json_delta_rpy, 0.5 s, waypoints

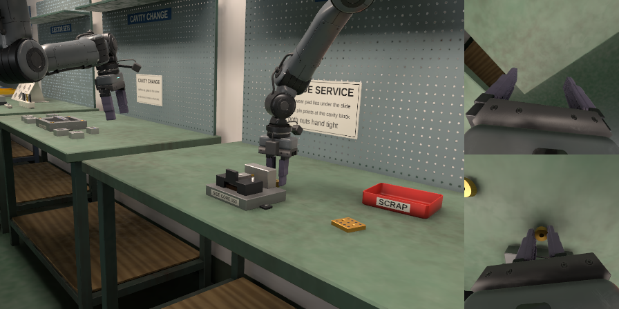R 316 -359 28, 0 0 -100, -35 -94 0, 25. L 426 164 180, 11 -13 -98, -99 -6 -10, 94. Base. Camera -834 -458 336, 96 19 -20, 20 -98 2

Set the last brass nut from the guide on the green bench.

{"right": {"position": {"x": -0.4, "y": 0.1, "z": -6.9}, "grip": 0.39}, "left": {"position": {"x": -0.3, "y": -0.2, "z": -0.1}}, "base": {"forward": -0.1, "left": 0.0, "turn_left": 0.0}}
